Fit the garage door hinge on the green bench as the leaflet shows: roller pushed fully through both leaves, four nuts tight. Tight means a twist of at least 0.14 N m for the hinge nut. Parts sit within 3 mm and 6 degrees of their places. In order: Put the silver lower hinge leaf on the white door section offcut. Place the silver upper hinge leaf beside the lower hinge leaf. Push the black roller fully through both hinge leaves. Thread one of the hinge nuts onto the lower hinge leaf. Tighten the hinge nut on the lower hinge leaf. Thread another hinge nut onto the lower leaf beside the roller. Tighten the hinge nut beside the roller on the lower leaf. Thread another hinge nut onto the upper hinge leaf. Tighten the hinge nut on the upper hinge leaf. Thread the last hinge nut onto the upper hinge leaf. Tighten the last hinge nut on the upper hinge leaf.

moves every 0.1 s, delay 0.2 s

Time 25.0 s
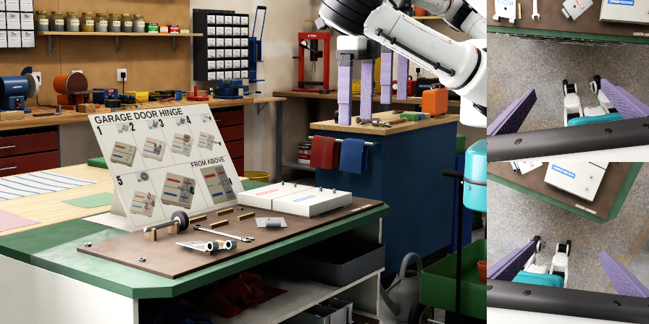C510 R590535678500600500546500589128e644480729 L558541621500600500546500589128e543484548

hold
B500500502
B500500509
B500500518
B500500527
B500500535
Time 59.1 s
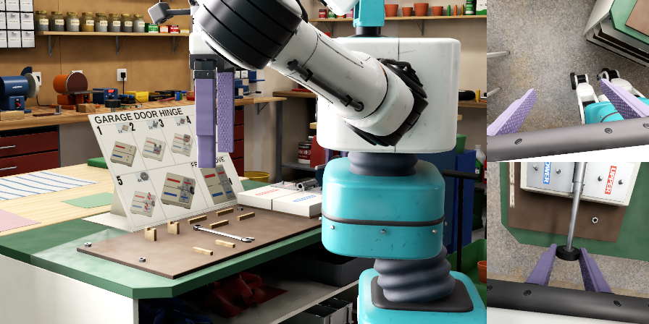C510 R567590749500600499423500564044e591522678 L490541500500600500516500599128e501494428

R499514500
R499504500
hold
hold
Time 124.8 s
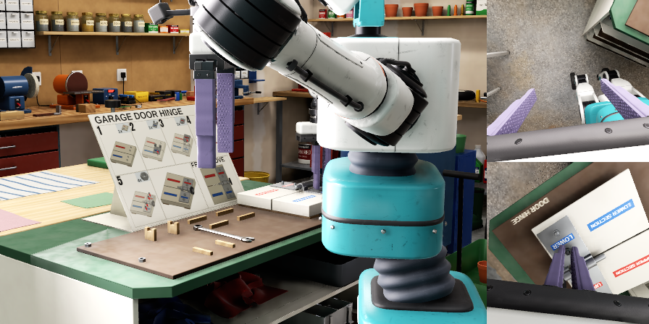C510 R551596713500600500402500481012e610525668 L490541500500600500516500599128e501494428

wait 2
R500500500500525500500e501503499
R500500500500550500500
R500500500500558500500e501503499
R500500500500558500500
R500500500500558500500e501502499
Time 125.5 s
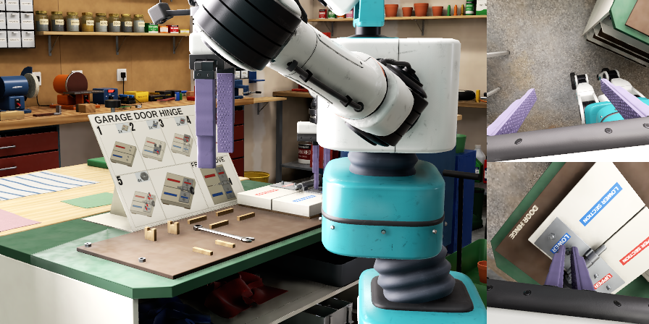C510 R551596713500600500402500518012e610526668 L490541500500600500516500599128e501494428

R500500500500559500500
R500500500500559500500e501503499
R500500500500558500500
R500500500500558500500e499504500
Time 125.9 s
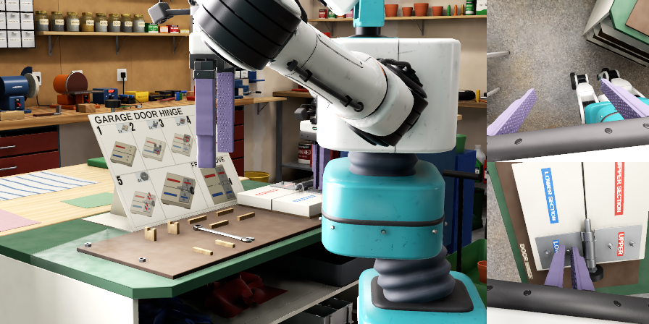C510 R551596714500600500453500588012e610526668 L490541500500600500516500599128e501494428

R500500500500559500500
R500500500500559500500e501502499
R500500500500558501500
R500500500500558501500e499505500
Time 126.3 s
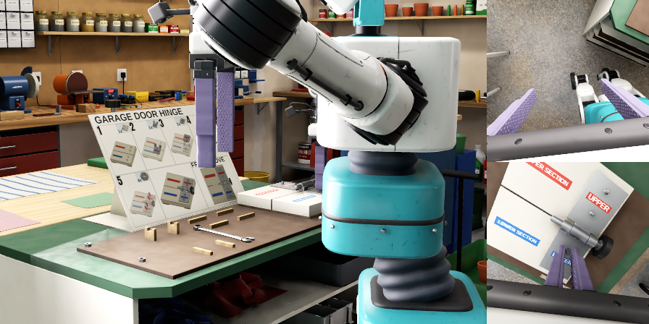C510 R551596714500600500540500592012e610528667 L490541500500600500516500599128e501493428

R500500500500559500500
R500500500500559500500e499504500
R500500500500558501500
R500500500500558501500
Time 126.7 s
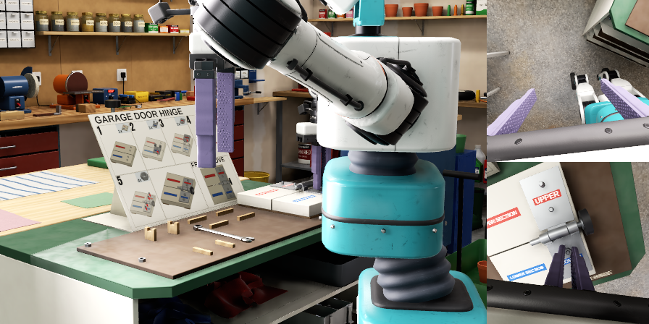C510 R551596714500600500596500526012e610529667 L490541500500600500516500599128e501493428

R500500500500558501500e499505500
R500500500500559501500
R500500500500559501500
R500500500500558501500e500505499
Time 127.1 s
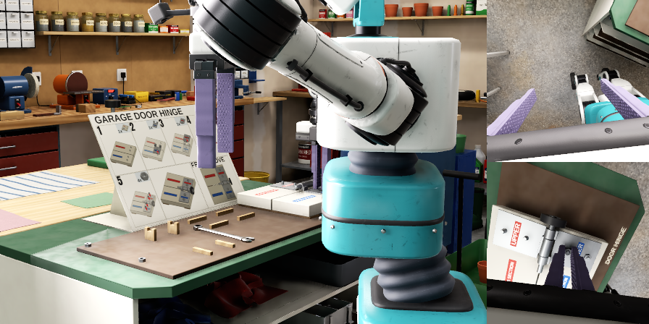C510 R551596714500600500574500433012e610531667 L490541500500600500516500599128e501494428

R500500500500557500500
R500500500500550500500
R500500500500540500510e500505499
R500500500500523500507
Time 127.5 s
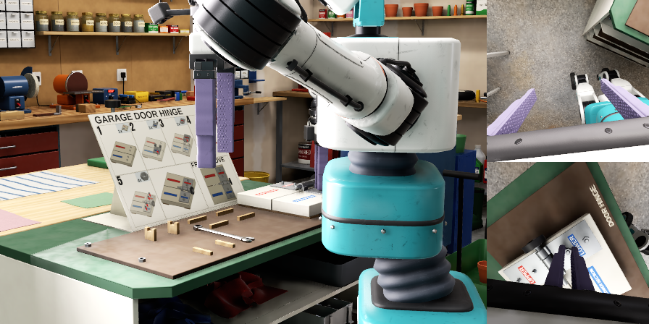C510 R551596713500600500505500400012e610532667 L490541500500600500516500599128e501494428

R500500500500508500500
hold
hold
hold
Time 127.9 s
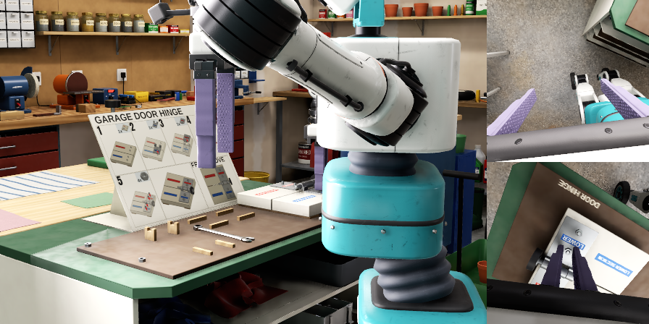C510 R551596713500600500467500406022e610533667 L490541500500600500516500599128e501494428

hold
hold
R500500500500475501500
R500500500500450500500e501497500
R500500500500442500500
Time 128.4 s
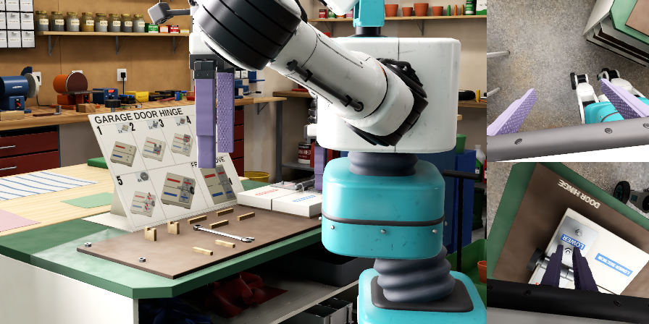C510 R551596714500600500482500402019e610533667 L490541500500600500516500599128e501494428

R499500500500442500500
R500500500500442500500e501496500
R500500500500441500500
R500500500500441500500e499498501
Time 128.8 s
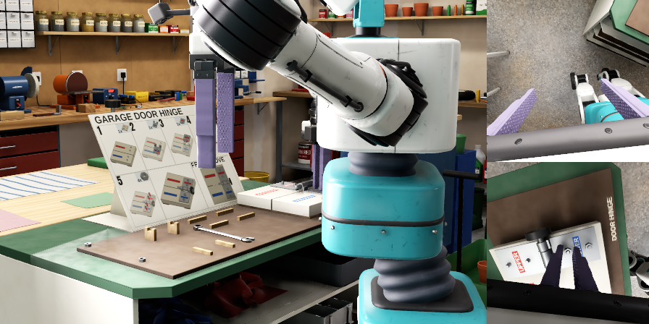C510 R551596714500600500556500417019e610531667 L490541500500600500516500599128e501494428

R500500500500442500500
R500501500500442500500e500499500
R500500500501441500500
R500500500501442500500
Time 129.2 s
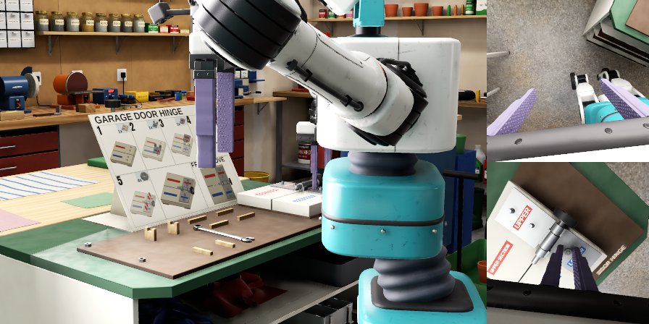C510 R551596714500600500600500492019e610530667 L490541500500600500516500599128e501494428

R500500499500442499500e501496500
R500500500500441499500
R500500500500441500500e500499500
R500500500500442500500
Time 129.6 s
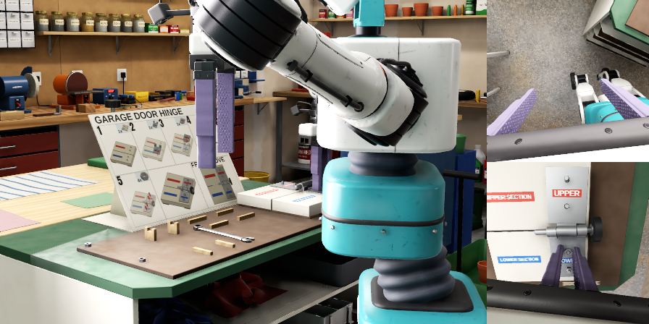C510 R551596713500600500568500573019e610528667 L490541500500600500516500599128e501494428

R500500500500442500500e500499500
R500500500501442500500
R500500500501442500500e500499500
R500500500500441500500
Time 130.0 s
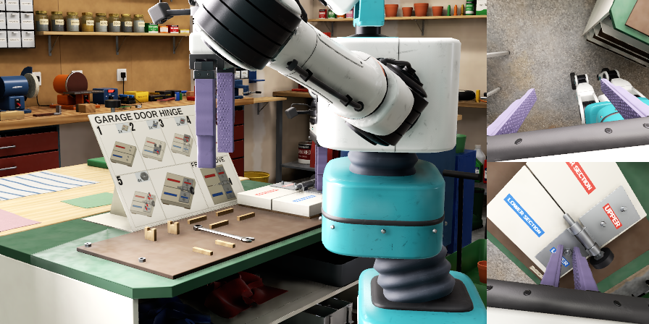C510 R551596713500600500485500599019e610527668 L490541500500600500516500599128e501494428

R500500500500441500500
R500500500501442500500e502499499
R500500500501443500500
R501500500500450500500
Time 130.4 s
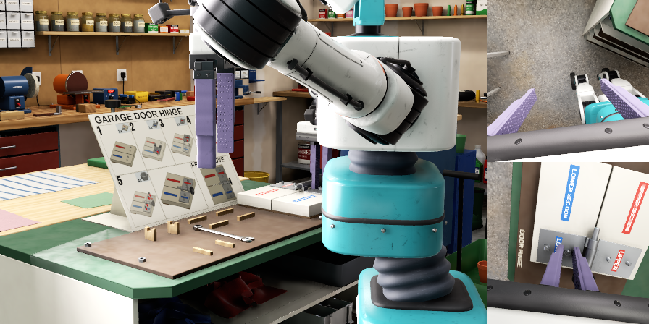C510 R551597713500600500413500550019e610526668 L490541500500600500516500599128e501493428

R500500500500460500481e500499500
R499500500500477500500 Le502497499
R500500500500492500500
hold
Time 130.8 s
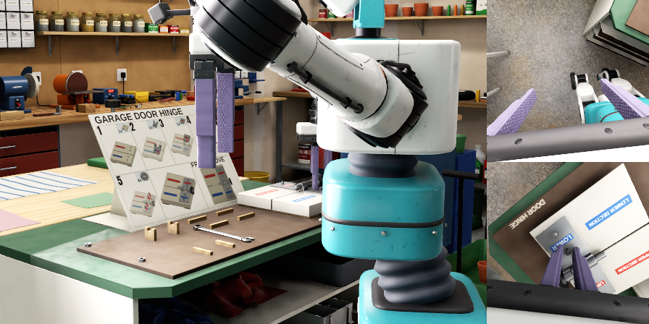C510 R551597713500600500401500484019e611525668 L490541500500600500516500599128e501494429

hold
hold
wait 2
R500500500500525500500e498504501
R500500500500550500500
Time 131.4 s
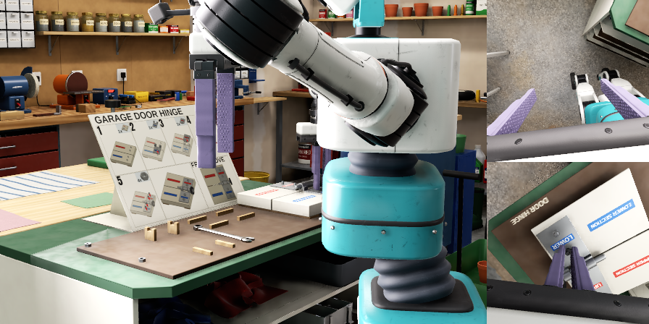C510 R551596713500600500402500481012e611525668 L490541500500600500516500599128e501493428

R500500500500558500500
R500500500500558500500e501503499
R500500500500558500500
R500500500499558500500e499505500
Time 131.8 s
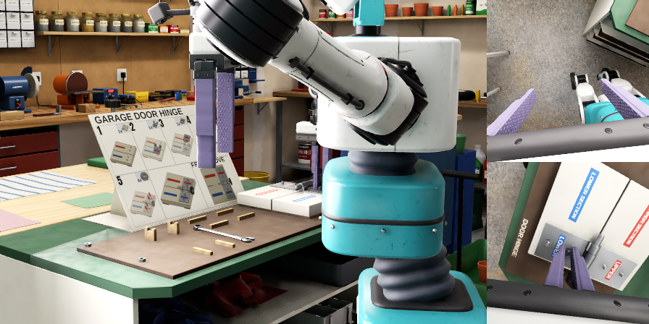C510 R551597713500600500413500550012e610525668 L490541500500600500516500599128e501493428

R500500500499559501500
R500500500500559500500
R500500500500558500500e500502500
R500500500500558500500
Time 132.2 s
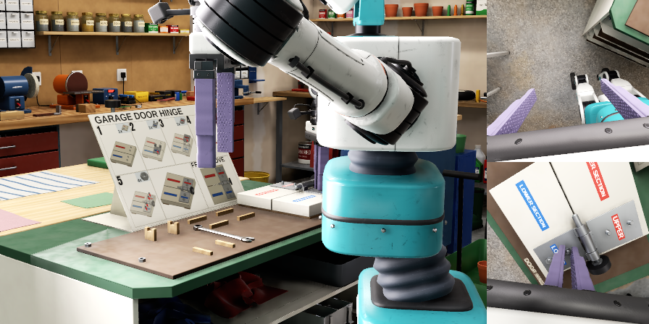C510 R551597713500600500485500599012e610527667 L490541500500600500516500599128e501493428

R500500500500559500500e499505500
R500500500500559500500
R500500500500558501500
R500500500500558501500e501503499
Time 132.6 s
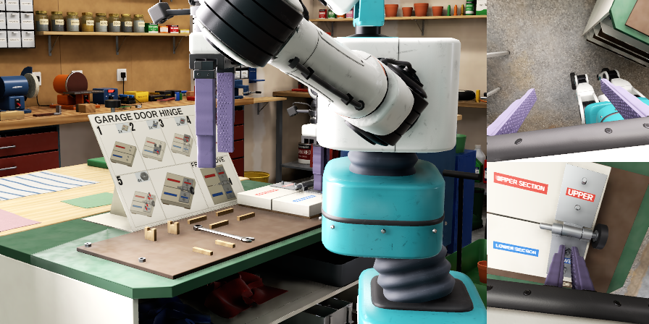C510 R551597714500600500576499565012e610529667 L490541500500600500516500599128e501493428

R500500500499559501500
R500500500499559501500e499505500
R500500500500558500500
R500500500500557500500e499504500
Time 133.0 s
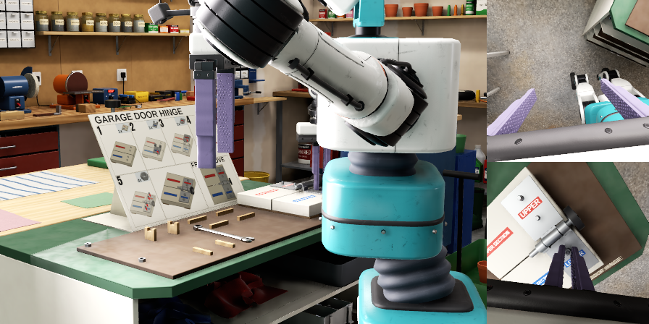C510 R551597714500600500598500482012e610530667 L490541500500600500516500599128e501493428

R500500500500554500500
R500500500500548501500
R499500500500530501500
hold
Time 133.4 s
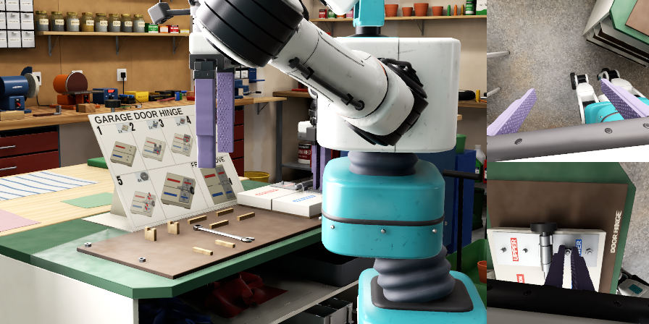C510 R551597714500600500562500422013e610531667 L490541500500600500516500599128e501493428

R500500500
Re499504500
hold
hold
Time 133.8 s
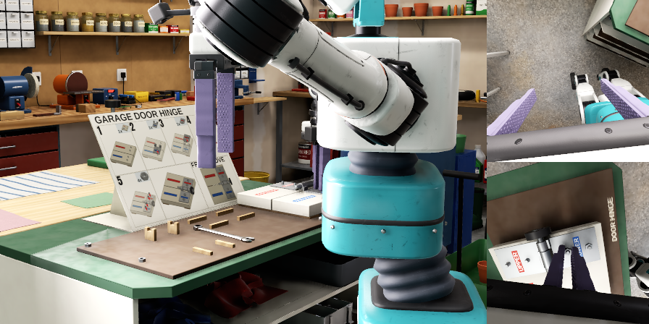C510 R551597713500600500548500412013e610531667 L490541500500600500516500599128e501493428

R500500500500501500510
R500500500500501500507
hold
hold
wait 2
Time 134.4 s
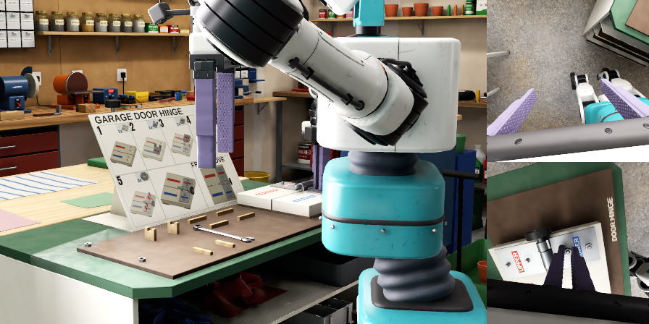C510 R551597713500600500547500412021e610532667 L490541500500600500516500599128e501493428

R500498500
R500485500
R499472498500499500500
R494468492500495500500
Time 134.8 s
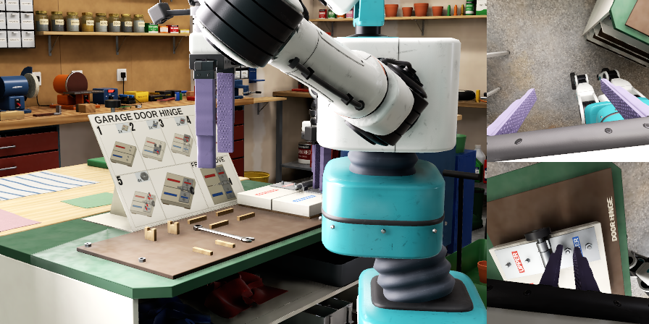C510 R551596713500600500547500412020e610531667 L490541500500600500516500599128e501493428

R487471484500490499500
R477482472500484499500e497489504
R469494462500479500500e495490505
R466500457500476500500e490496507
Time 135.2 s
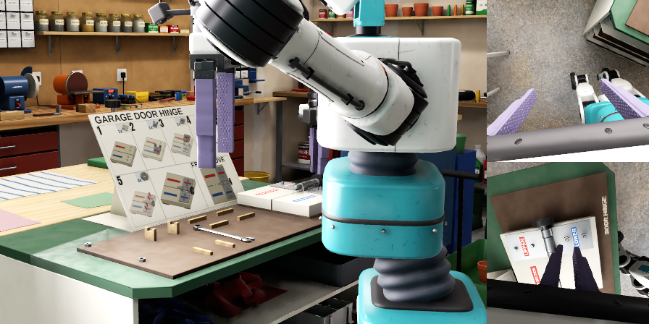C510 R548584710500600500554500416020e609529668 L490541500500600500516500599128e501493428

R464500456499475500500e485498510
R464500456499474500500e481497512
R464500455499474500500e475496514
R464500455499475500500
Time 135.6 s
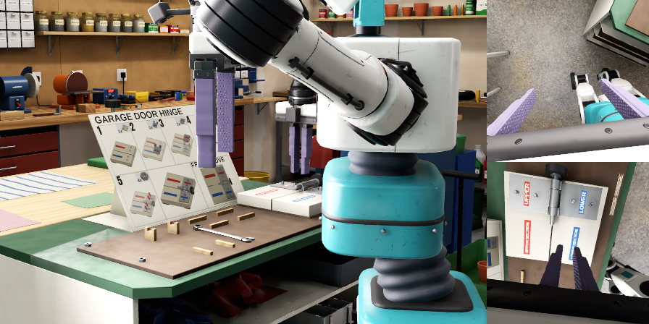C510 R533582692500600501580500440020e605526671 L490541500500600500516500599128e501493428

R465501456499475500500
R465500456499475501500
R465500456499475501500
R464500456500475500500
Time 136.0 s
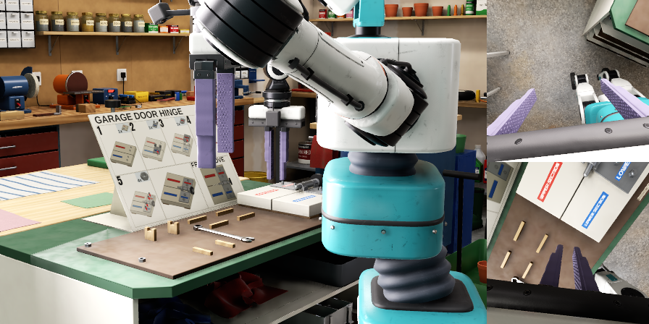C510 R516582669500600500598500480020e587522679 L490541500500600500516500599128e501493428

R464500455500475500500
R464499456499475501500
R465499456499475501500e446489498
R465500456500475500500
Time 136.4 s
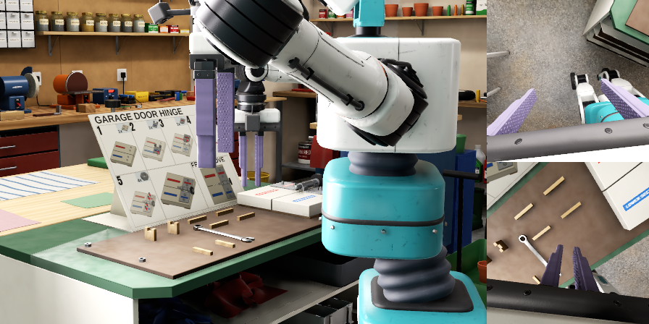C510 R502582652501600501599499514020e570519682 L490541500500600500516500599128e501493428

R464500456500475500500
R464500456499475500500
R465500456499475501500e449492480
R465500456499475501500
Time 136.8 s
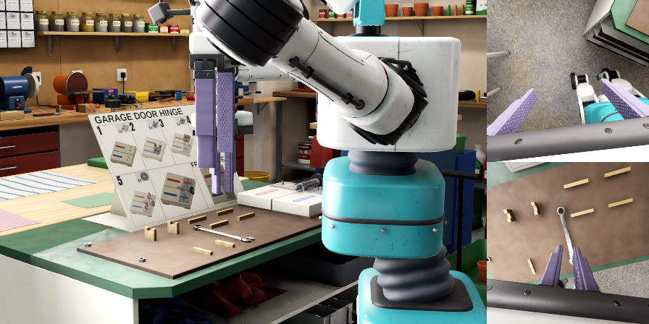C510 R486582632501600501586499551020e544515680 L490541500500600500516500599128e501493428

R464499456500475501500
R464499456500475501500
R465500456499475501500
R465500457499475501500
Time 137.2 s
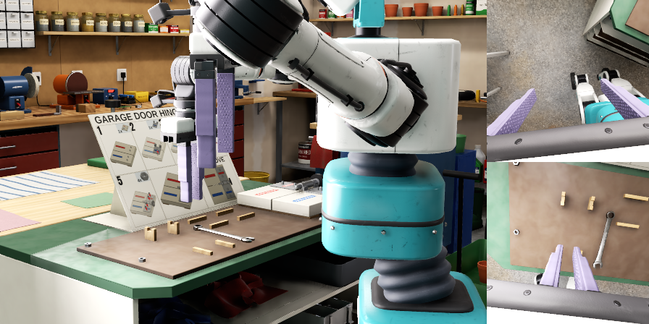C510 R470582613501600501560499580020e520512668 L490541500500600500516500599128e501493428

R467503459500477501500e467500462
R474513468500482501500e475504468
R481524478500487501500e484512478
R490530490500493501500e492515489
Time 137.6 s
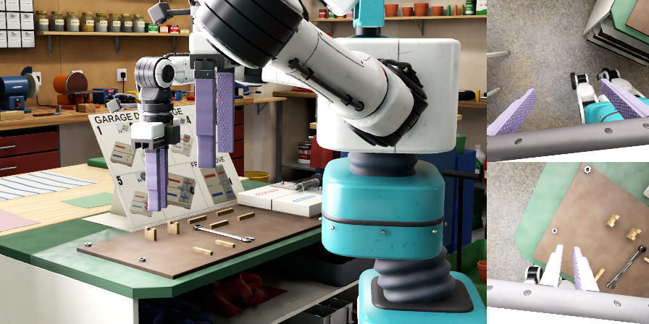C510 R455582593501600500527500596020e503512651 L490541500500600500516500599128e501493428

R496529498e499513499
R499517501
R500506501
hold
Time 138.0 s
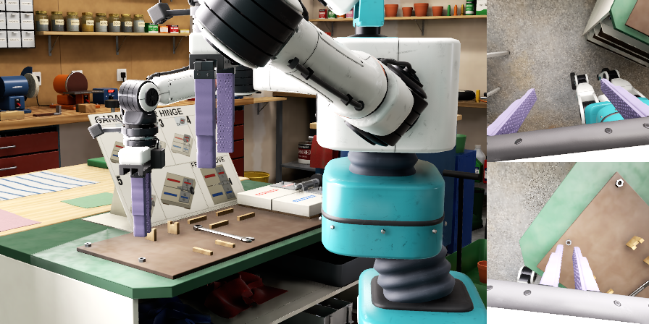C510 R450595587500600501514499599020e498519644 L490541500500600500516500599128e501493428

hold
R500508501
R499516501
R499518501
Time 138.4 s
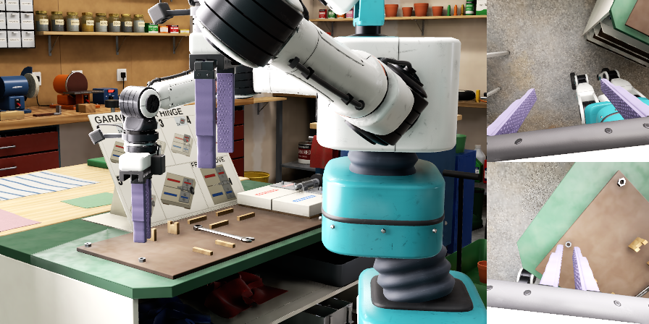C510 R450596587500600500514500599020e498519644 L490541500500600500516500599128e501493428

R500515500
R500513500
R500512500
R500507500
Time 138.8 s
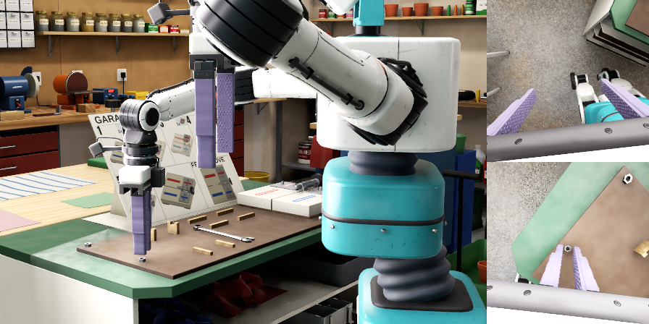C510 R450603588500600500514500599020e498522644 L490541500500600500516500599128e501493428

R500502500499500500500
hold
R500500500500500500480
hold
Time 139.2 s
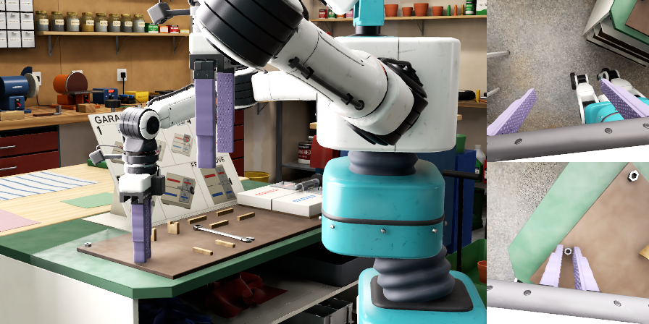C510 R450606588500600500515500599020e498524644 L490541500500600500516500599128e501493428

hold
hold
hold
hold
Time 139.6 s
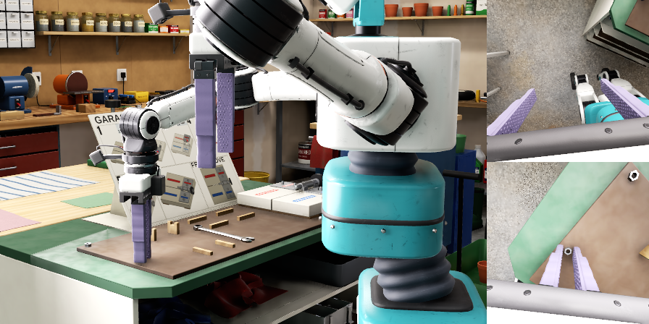C510 R450606588500600500515500599012e498524644 L490541500500600500516500599128e501493428

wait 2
R500486500
R500471500
R500462500e501479502 Le500500501
R501460502e503478504
